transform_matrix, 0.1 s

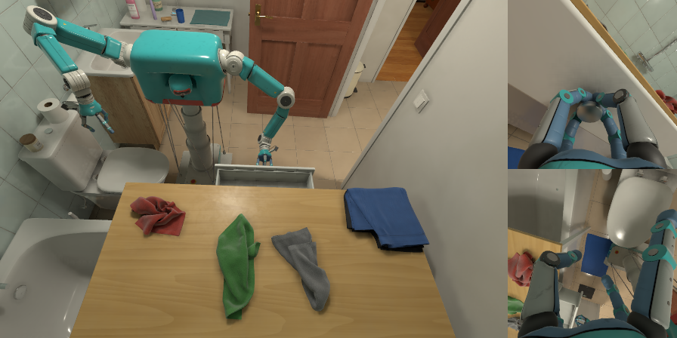R 399 -303 1057, 17 -1 -99, -86 49 -15, 45, tips 0 -29 123, 96 0 109, 0 29 124, -95 0 110. L 383 462 751, 100 0 -5, 5 -1 100, 10, tips 0 7 119, 7 0 119, 0 -16 120, -11 0 119. Base. Camera 1158 375 1881, -57 2 -82, -3 100 4
right matrix: -0.489 -0.856 0.167 0.399 -0.869 0.495 -0.010 -0.303 -0.074 -0.150 -0.986 1.057; gripper: 0.045; thumb: 0.000 -0.029 0.123; index: 0.096 0.000 0.109; middle: 0.000 0.029 0.124; ring: -0.095 0.000 0.110
left matrix: -0.004 0.047 0.999 0.383 1.000 -0.010 0.004 0.462 0.010 0.999 -0.047 0.751; gripper: 0.010; thumb: 0.000 0.007 0.119; index: 0.007 0.000 0.119; middle: 0.000 -0.016 0.120; ring: -0.011 0.000 0.119
base: 0.000 0.000 0.000

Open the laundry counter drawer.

right thumb: 0.000 -0.030 0.123; ring: -0.097 0.000 0.108
left matrix: -0.005 0.053 0.999 0.366 1.000 -0.010 0.005 0.463 0.010 0.999 -0.053 0.748; gripper: 0.000; thumb: 0.000 -0.009 0.107; index: -0.017 0.000 0.099; middle: 0.000 0.012 0.101; ring: 0.016 0.000 0.099
